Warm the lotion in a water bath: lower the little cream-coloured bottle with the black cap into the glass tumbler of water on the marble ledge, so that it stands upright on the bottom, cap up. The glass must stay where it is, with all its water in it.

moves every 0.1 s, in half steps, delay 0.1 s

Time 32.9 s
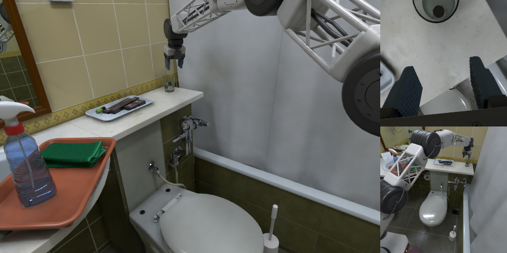C526 R475563554487596526589500546060e552488404

hold
hold
hold
hold
hold
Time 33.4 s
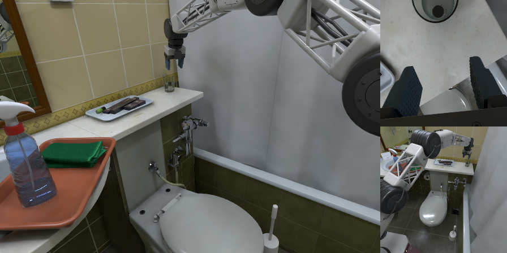C526 R476563554487596526589500546060e552488404

hold
hold
hold
hold
hold
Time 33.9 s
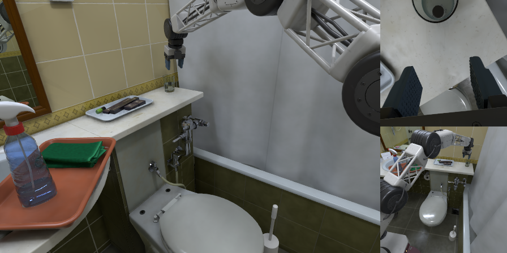C526 R476563554487596526589500546060e552488404

hold
hold
hold
hold
hold
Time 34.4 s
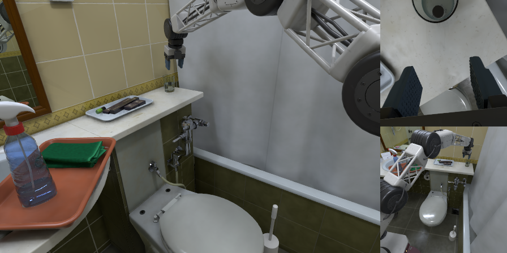C526 R476563554487596526589500546060e552488404

done
